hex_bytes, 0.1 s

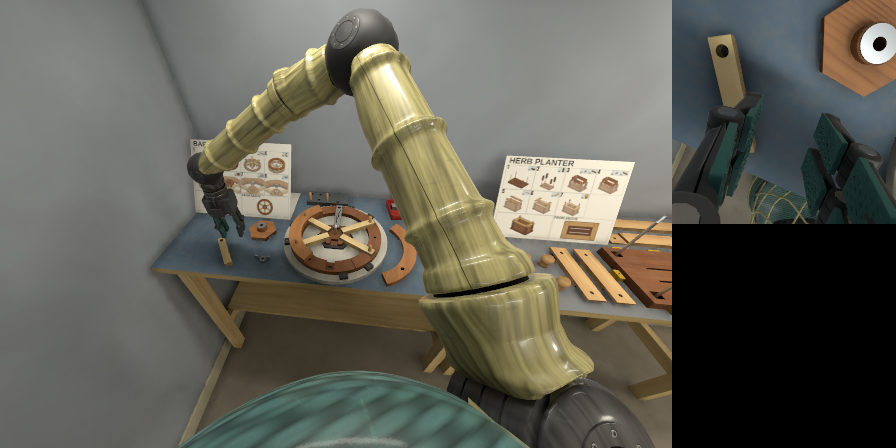R -348 552 571, 1 100 3, 100 -1 9, 42. Base. Head -24 43. Camera 645, 0 68 73, 100 0 0

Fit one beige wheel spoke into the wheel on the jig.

7F473E8658127EF68A9F8800800800800800
